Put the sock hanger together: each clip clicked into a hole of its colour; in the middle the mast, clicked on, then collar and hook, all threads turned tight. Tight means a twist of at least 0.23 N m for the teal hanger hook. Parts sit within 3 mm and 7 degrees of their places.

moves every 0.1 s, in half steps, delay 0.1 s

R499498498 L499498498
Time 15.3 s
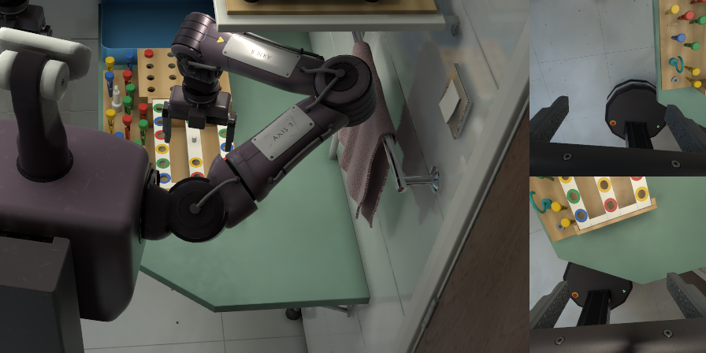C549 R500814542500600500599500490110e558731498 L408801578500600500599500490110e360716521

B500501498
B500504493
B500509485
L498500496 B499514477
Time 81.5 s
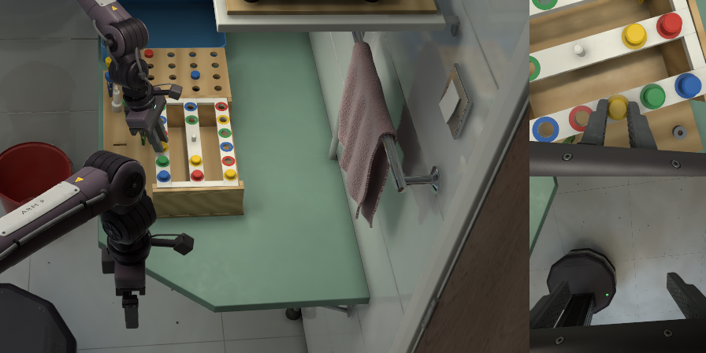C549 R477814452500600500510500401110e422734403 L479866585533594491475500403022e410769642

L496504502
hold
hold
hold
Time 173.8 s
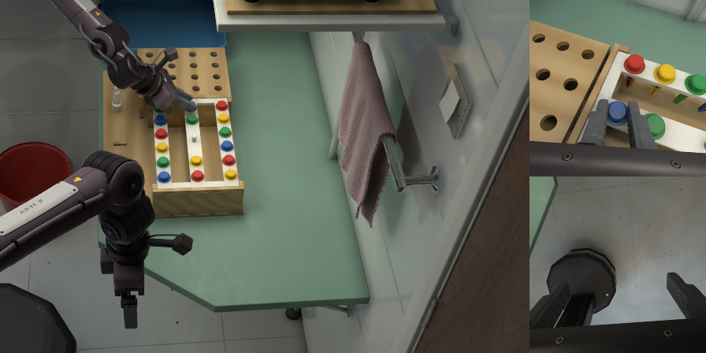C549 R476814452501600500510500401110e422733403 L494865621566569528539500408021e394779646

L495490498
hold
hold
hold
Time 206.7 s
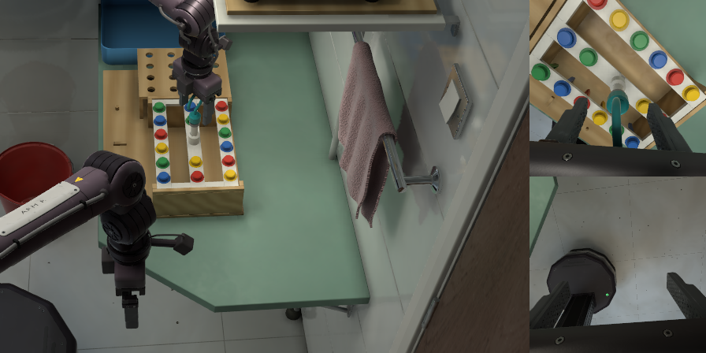C549 R477814452500600500510500401110e422734403 L497844593500600500573500431068e433754624

L495500504
hold
L496498502500500500500
L497498499500500500460
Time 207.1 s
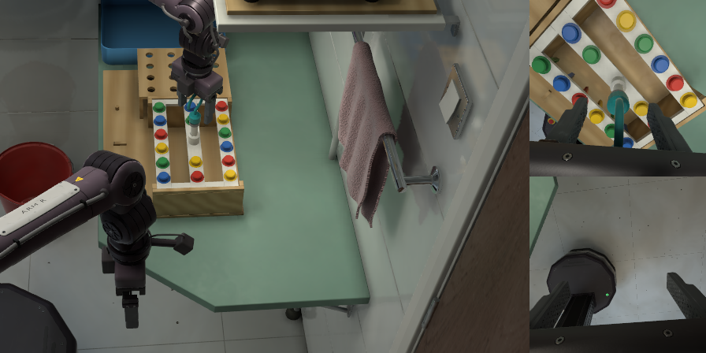C549 R477814452500600500510500401110e422734403 L497844593500600500577500436068e433760625

L497498499500500500460
L497500499499500498460
hold
L496498502500500500460
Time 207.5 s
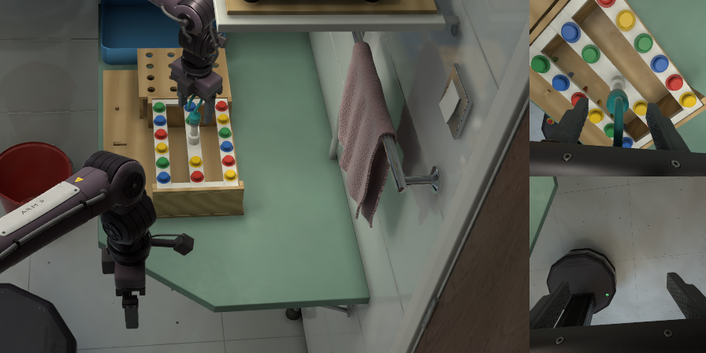C549 R477814452500600500510500401110e422734403 L497845593500600500577500436058e432760625

L498498501500500500460
L497498499500500500464
hold
hold
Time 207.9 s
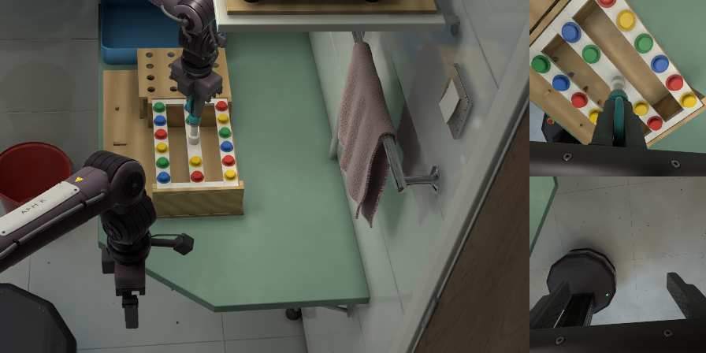C549 R477814452500600500510500401110e422734403 L497844593500600500577500436007e432760625

hold
L498500501500502500500
L498500501500526500500e506482493
L497500499500556500500e507458488
L497502499500582500500e509452482
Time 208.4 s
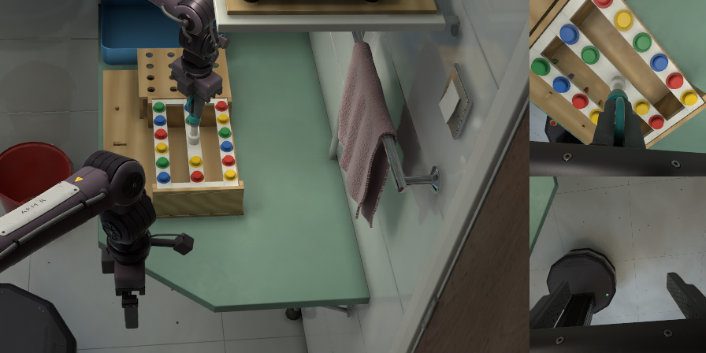C549 R477814452501600500510500401110e422734403 L497844593500600500572500430006e433758625

L498502501500598500500
L498502501500604500500e504476489
L498502501500604500500
L498502501500606500500
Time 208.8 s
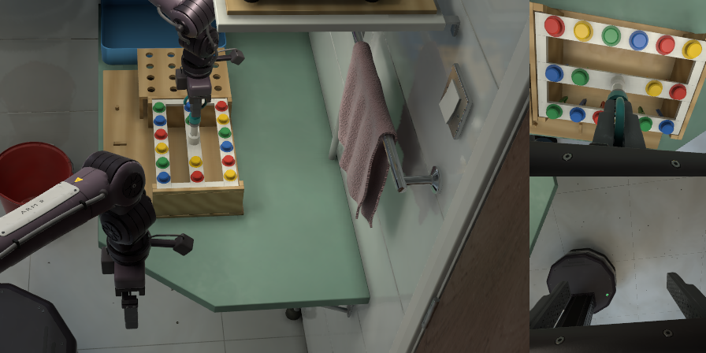C549 R477814452500600500510500401110e422733403 L497844593500600500509500400006e433750623

L498502501500606500500
L496502502500606500500
L496502502500606500500
L498502501500604500500e504496494
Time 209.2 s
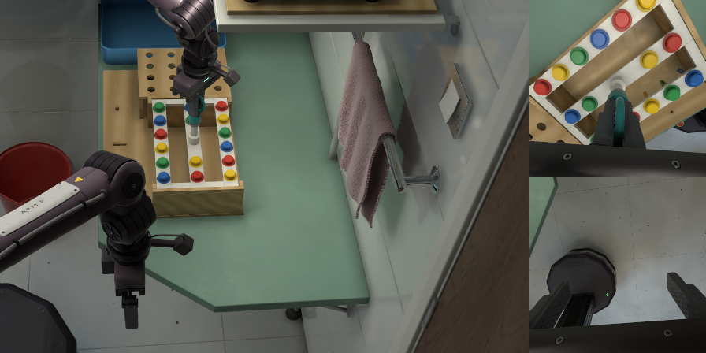C549 R477814452500600500510500401110e422733403 L497844593500600500434500425006e434746621

L498502501500604500500e505504496
L498502501500606500500
L498502501500606500500e504498494
L498502501500606500500e503514501
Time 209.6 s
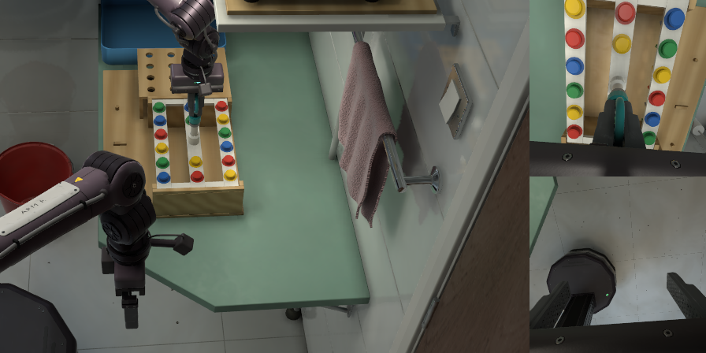C549 R477814452500600500510500401110e422733403 L497845593500600500400500496006e434745620

L498502501500604500500
L498502501499604498500e505504496
L498502501500606500500
L498502501500606500500e504508498
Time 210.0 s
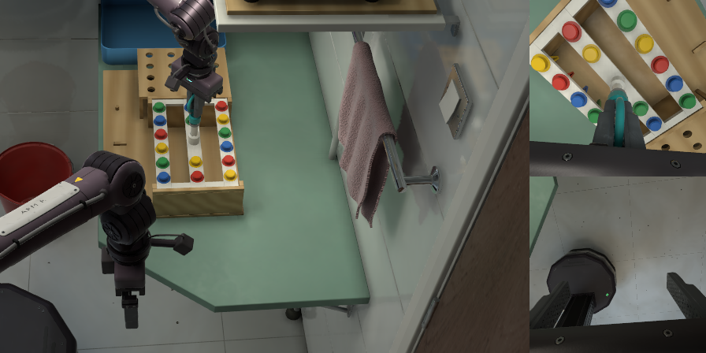C549 R477814452500600500510500401110e422733403 L497845593500600500428500570006e434745621

L498502501500606500500
L498502501500606500500e503502496
L498502501500606500500e502506499
L498502501500606500500e504508498
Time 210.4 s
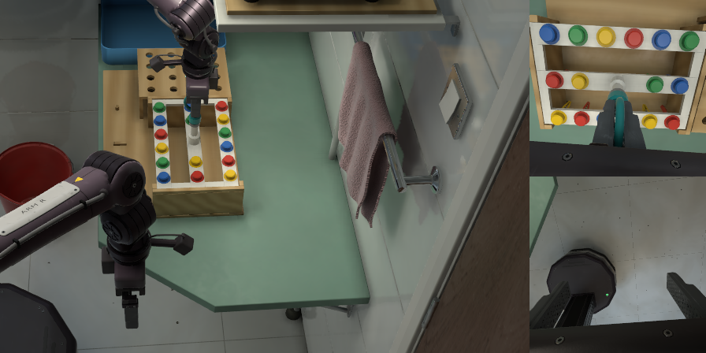C549 R477814452500600500510500401110e422733403 L497845593500600500502500600006e434745621

L498502501500606500500
L498502501500606500500e503502496
L498502501500606500500e504510498
L498502501500604500500
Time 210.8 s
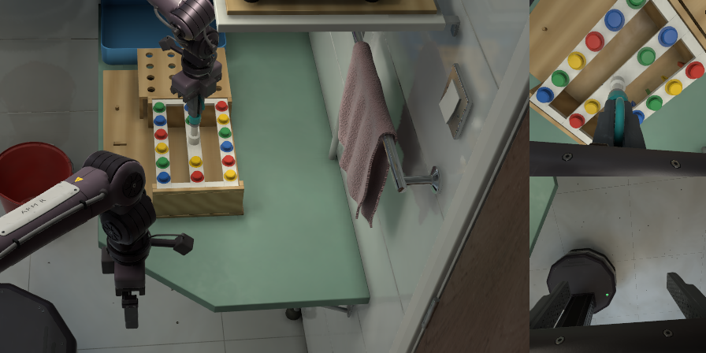C549 R477814452500600500510500401110e422733403 L497845593500600500574500567006e434745621

L498502501500604500500e505504496
L497502499500606500500
L498502501500606500500
L497502499500594500500
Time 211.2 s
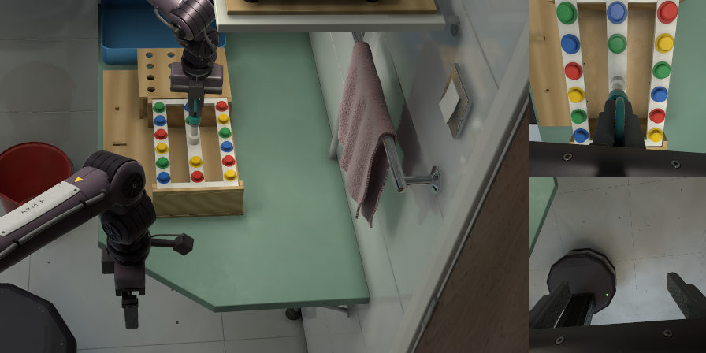C549 R477814452500600500510500401110e422733403 L497845593500600500600500492006e434745620

L497502499500580500500e506474480
L497502499500550500500e507472477
L497502499500518500500
hold
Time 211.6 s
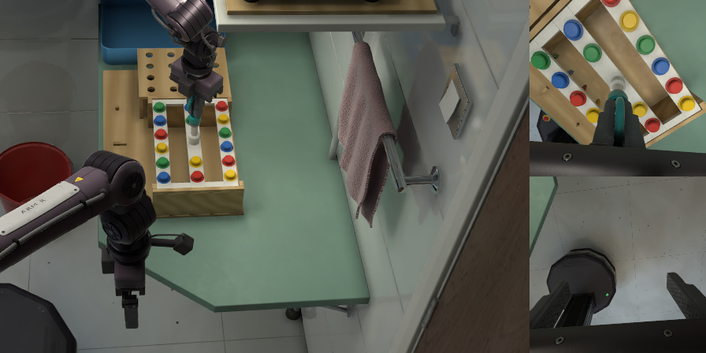C549 R477814452500600500510500401110e422733403 L497845593500600500579500439006e434739617

hold
L496502502500500500540
L496502502500500500540
L497502499500498500540
L497502499500498500540
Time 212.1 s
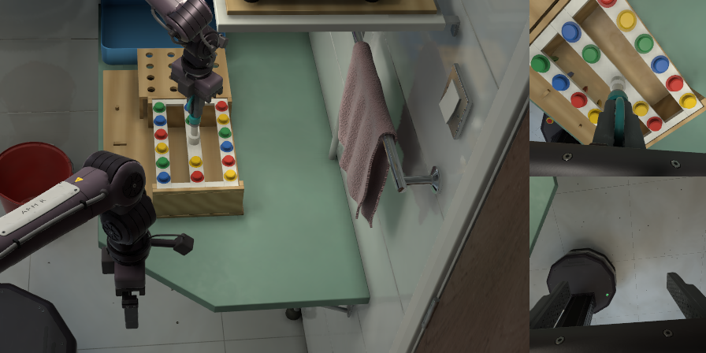C549 R477814452500600500510500401110e422733403 L497845593500600500578500437006e434738617

L498500501500500500540
L498498501500500500538
hold
hold
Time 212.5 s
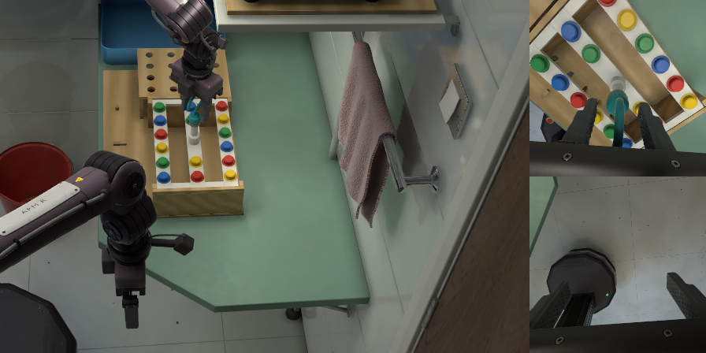C549 R477814452500600500510500401110e422733403 L497845593500600500578500437046e435739617

hold
hold
hold
L496498502
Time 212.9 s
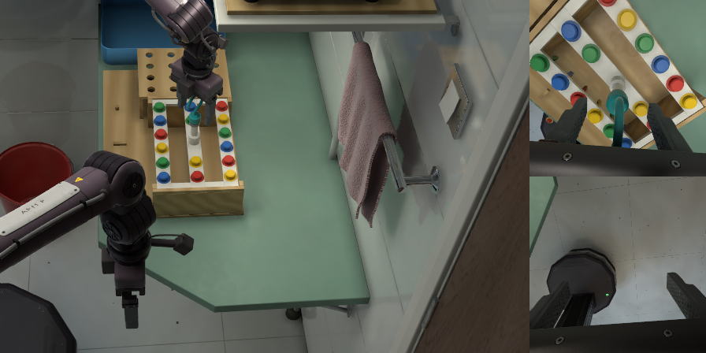C549 R477814452500600500510500401110e422733403 L497845593500600500578500438068e435739617

L496498502499486498500
L498496501499456498500
L498498501500426500500
L498498501500404500500e503536512
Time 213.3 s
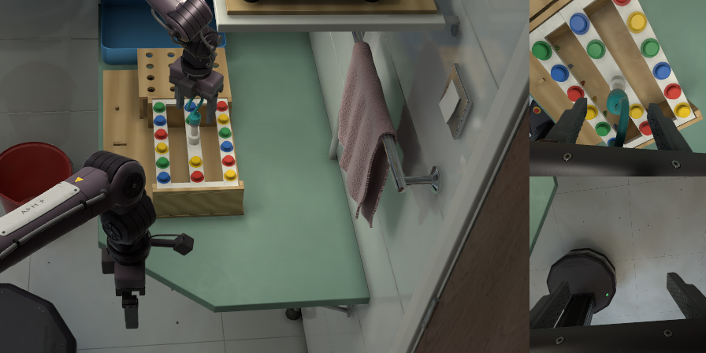C549 R477814452500600500510500401110e422733403 L497845593500600500590500457068e434740618

L496500502500392500500
L496500502500388500500
L498498501500386500500
L498498501500386500500
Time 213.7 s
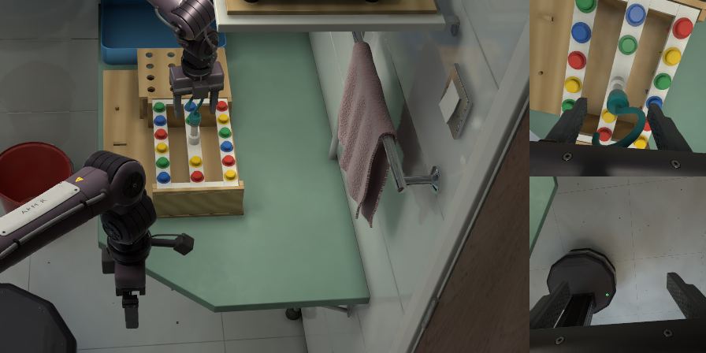C549 R477814452500600500510500401110e422733403 L497845593500600500592500538068e434746621

L498498501500388500500e503516501
L497500499500388500500
L496500500500388500500
L496500502499388498500e501512502
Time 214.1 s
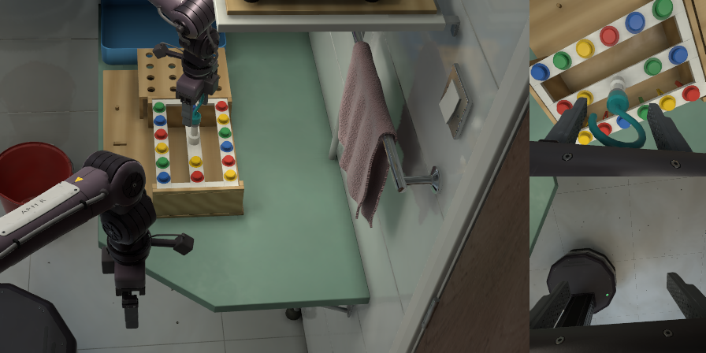C549 R477814452500600500510500401110e422733403 L497845593500600500530500595068e433751623

L498498501500386500500e503500496
L498498501500386500500e506500493
L497498499500388500500e506500493
L497498499500388500500e503500496
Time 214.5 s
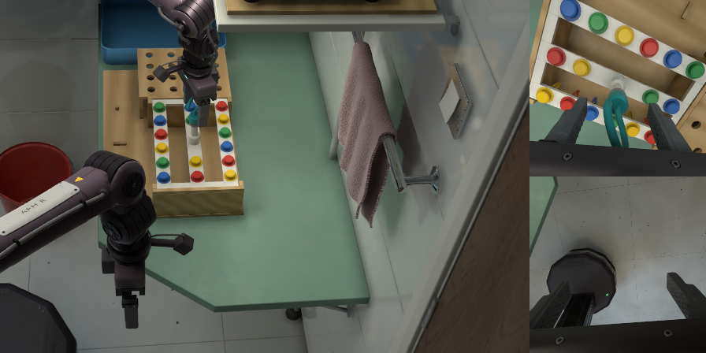C549 R477814452500600500510500401110e422734403 L497845593500600500446500584068e433752623

L498500501500388500500e505504496
L496500502500386500500e505504496
L496498502500386500500e506498493
L498498501500388500500
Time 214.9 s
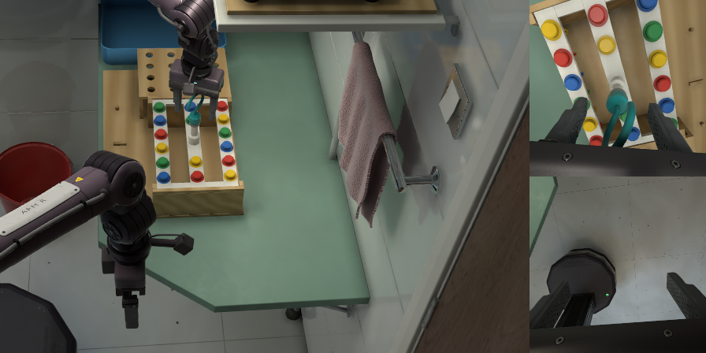C549 R477814452500600500510500401110e422733403 L497845593500600500401500513068e433752624

L497498499500388500500e507504492
L496500502500386500500e506498493
L498498501500388500500e506498493
L498500501500388500500e503500496
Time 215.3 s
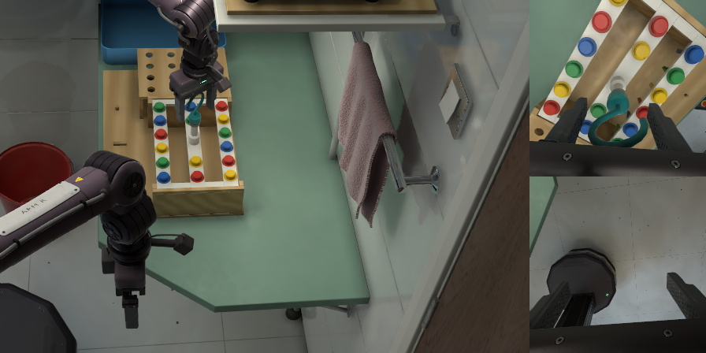C549 R477814452500600500510500401110e422733403 L497845593500600500426500432068e433752623

L497498499500386500500e506500493
L496498500500386500500e505506496
L496498502500388500500e502508499
L498500501500388500500e503502496
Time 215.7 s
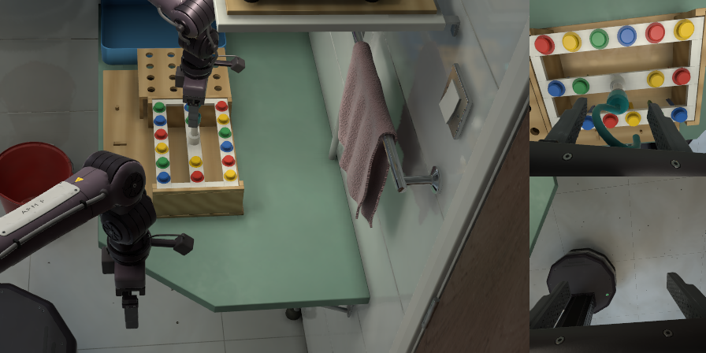C549 R477814452500600500510500401110e422733403 L497845593500600500504500400068e433752623

L498498501499402498500
L497498499499436498500
L496500500498464501500
L498500501500476500500
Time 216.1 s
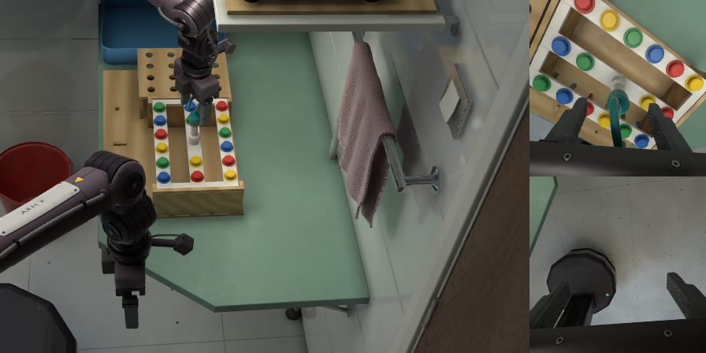C549 R477814452500600500510500401110e422734403 L497845593500600500561500421068e433754624

L498500501500478500500
L499498498500476500500
L499498498500476500500e504548503
L496498502500484500500e500564504
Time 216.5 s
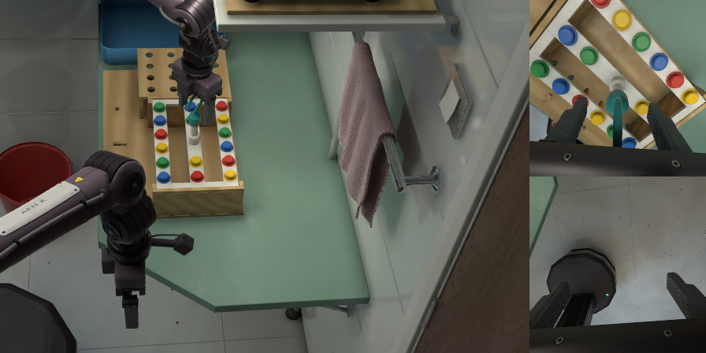C549 R477814452500600500510500401110e422734403 L497845592500600500575500434068e433755624

hold
hold
hold
hold
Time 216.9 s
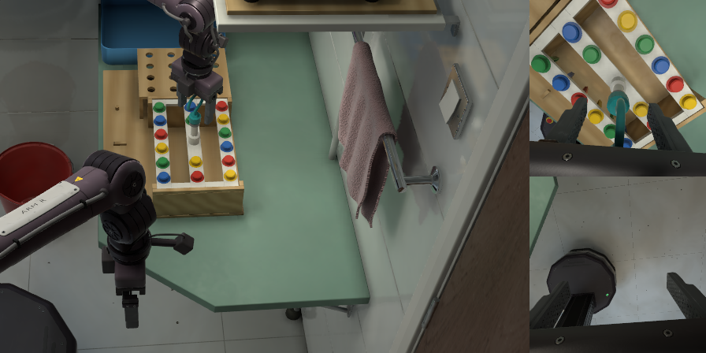C549 R477814452500600500510500401110e422734403 L497845593500600500578500438068e432763625

hold
L497500499500500500460
L498500501500500500460
L496498502500500500460
hold
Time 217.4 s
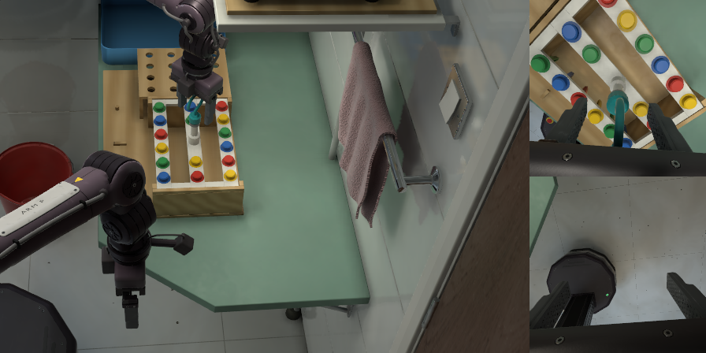C549 R477814452500600500510500401110e422734403 L497845593500600500578500437068e433763625

hold
L498498501500500500460
L498500501500500500460
L497500499
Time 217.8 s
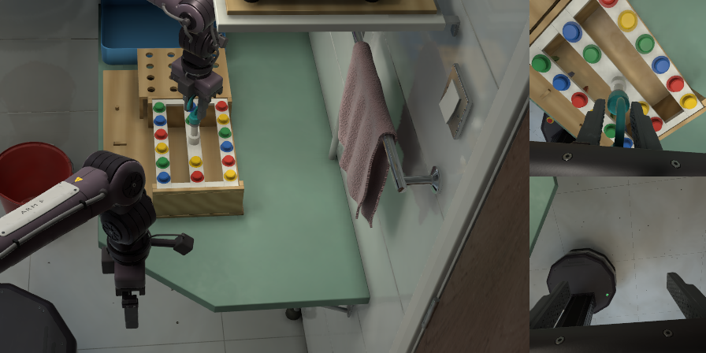C549 R477814452500600500510500401110e422734403 L497845593500600500578500437028e432763625

hold
hold
hold
hold
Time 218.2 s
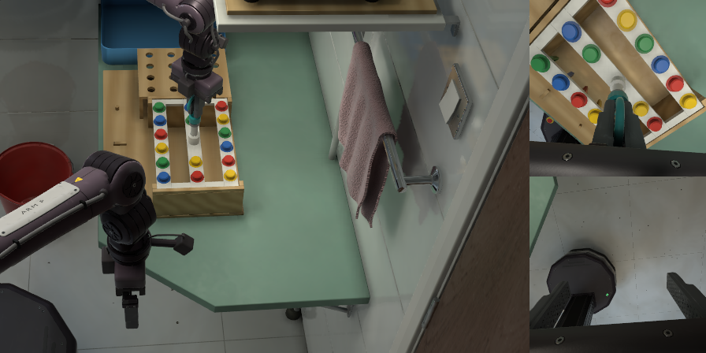C549 R477814452500600500510500401110e422734403 L497845593500600500578500437007e433763625

L498498501500506500500
L498500501500534500500e506474495
L497500499500566500500e506446490
L497500499500588500500e509438482
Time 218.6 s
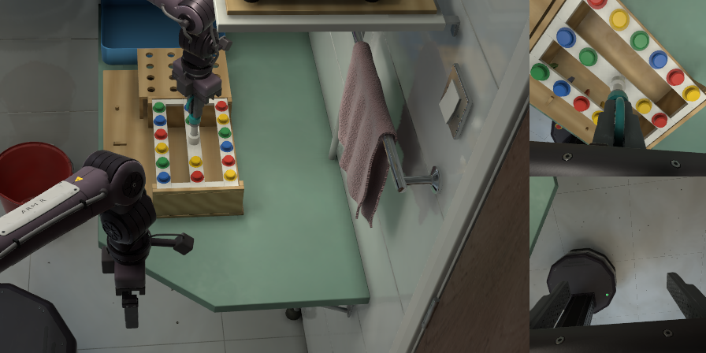C549 R477814452501600500510500401110e422733403 L497845593500600500565500424006e433760625

L498500501500602500500e508454483
L498500501500606500500
L498500501500606500500
L498500501500608500500
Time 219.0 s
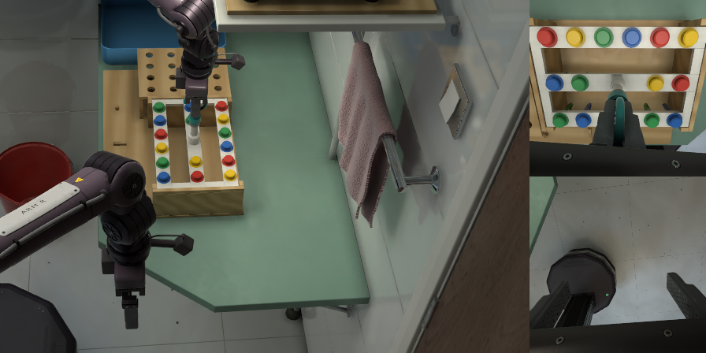C549 R477814452500600500510500401110e422733403 L497845593500600500493500400006e433750623

L498500501500606500500
L498500501500606500500
L498500501500608500500
L498500501500608500500
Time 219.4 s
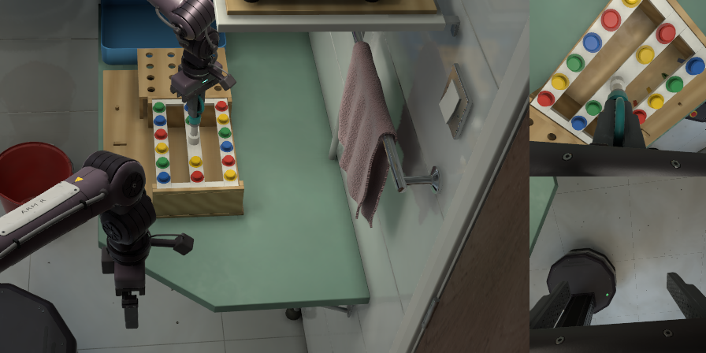C549 R477814452500600500510500401110e422733403 L497845593500600500422500437006e434747621

L498500501500606500500e503502496
L498500501500606500500
L498500501500606500500e502506499
L497500499500606500500
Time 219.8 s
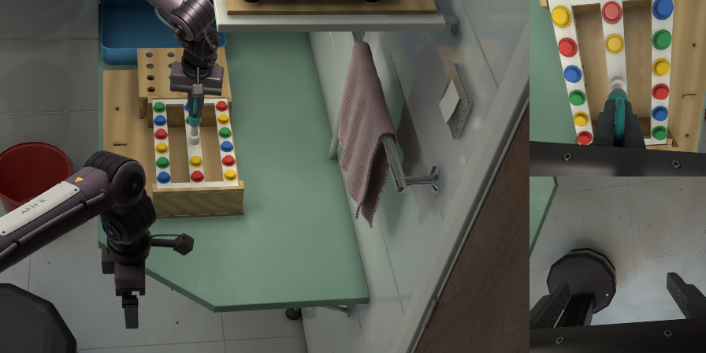C549 R477814452500600500510500401110e422733403 L497845593500600500401500515006e434745621

L497500499500608500500e503502496
L496500500500608500500e504508498
L496500502500606500500
L498500501500608500500e506500493
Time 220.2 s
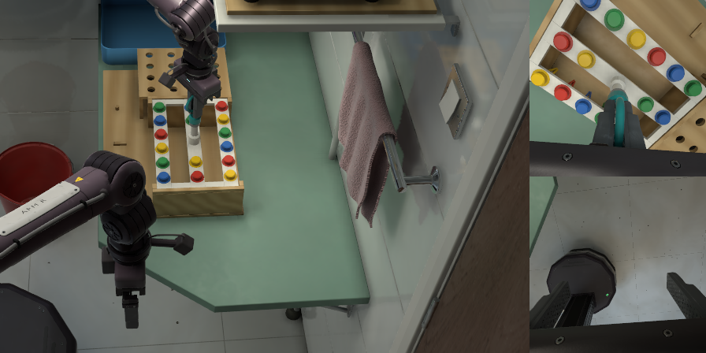C549 R477814452500600500510500401110e422733403 L497845593500600500443500582006e434746621

L498500501500608500500e505506496
L498500501500606500500
L498500501500606500500e505502496
L496500502500608500500
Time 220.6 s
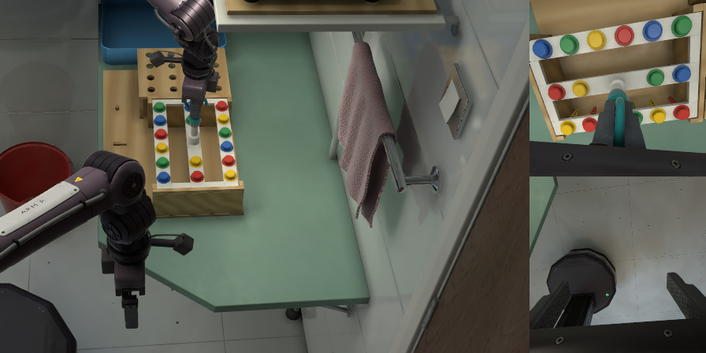C549 R477814452500600500510500401110e422734403 L497845593500600500522500597006e434745620

L496500502500606500500e502506499
L498500501500606500500
L498500501500608500500e505506496
L498502501500608500500
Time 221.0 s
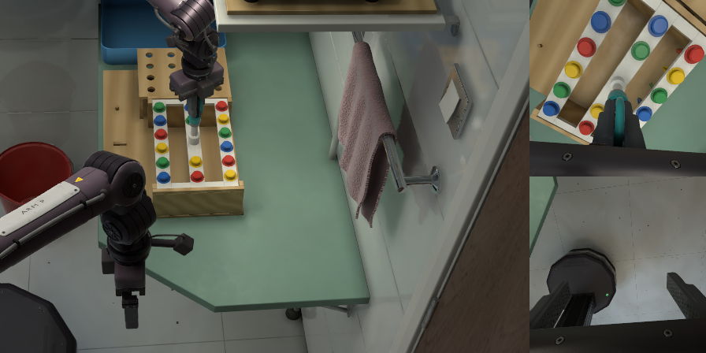C549 R477814452500600500510500401110e422734403 L497845593500600500587500550006e434745621

L498502501500606500500e505504496
L496502500500606500500
L498502501500602500500
L498502501500584500500
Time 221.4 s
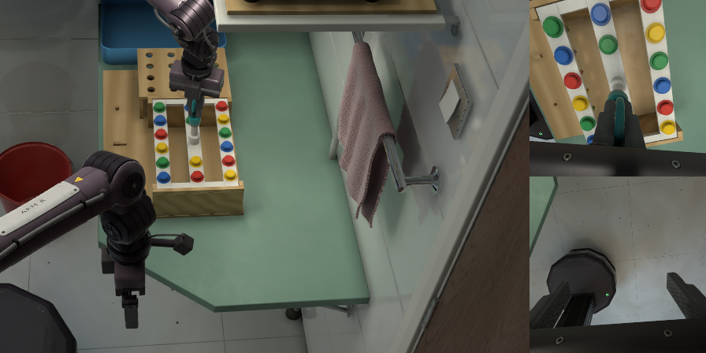C549 R477814452500600500510500401110e422733403 L497845593500600500596500471006e434745620

L497502499500566500500e509460467
L497502499500546500500e511442453
L497502499500522500500
hold
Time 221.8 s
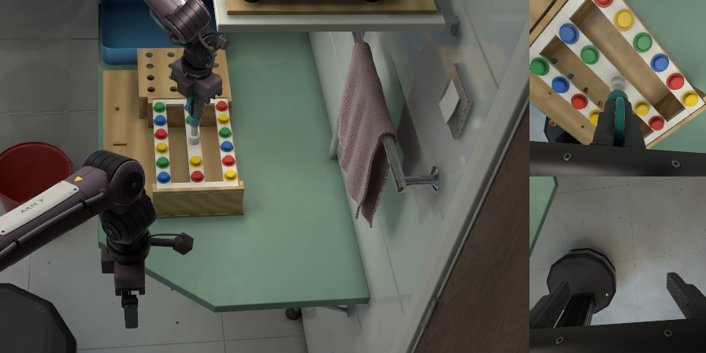C549 R477814452501600500510500401110e422733403 L497845593500600500574500433006e435736615

hold
L496502502
L496502502500500500540
L498502501500498500540
L498502501500498500540
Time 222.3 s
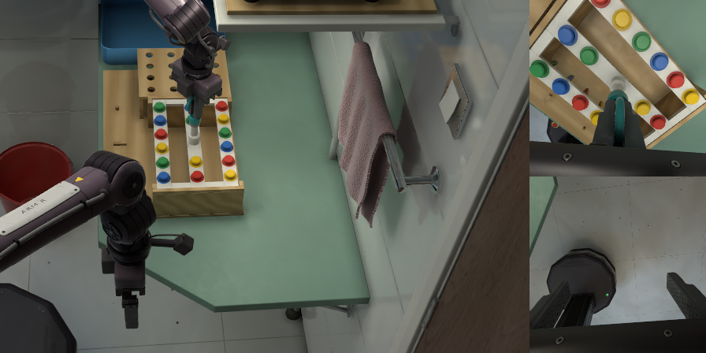C549 R477814452500600500510500401110e422733403 L497845593500600500573500432006e435735614

L498502501500500500540
L498502501500500500540
L498500501500498500540
L498496501499498498540
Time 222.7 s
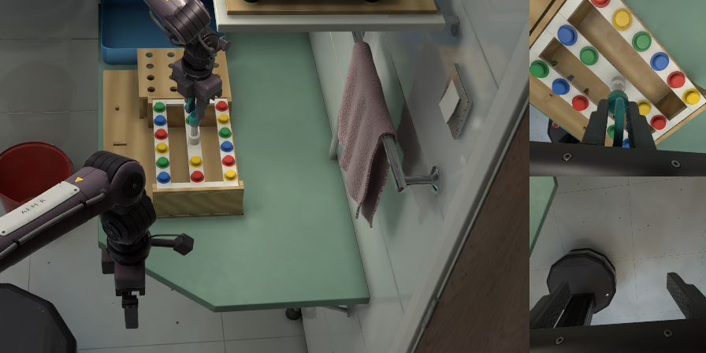C549 R477814452500600500510500401110e422733403 L497846593500600500573500432028e435735614

L496496500
L496498500500500500500
hold
hold
